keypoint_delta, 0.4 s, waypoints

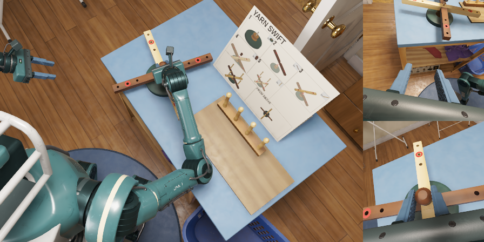R -71 958 570, -27 67 69, 93 0 37, 28. L -478 917 524, 72 67 19, 25 1 -97, 45. Base. Camera 1074, 0 94 34, 100 0 0

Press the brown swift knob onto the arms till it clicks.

R499512500527499510474499490 L500500500 B500500500
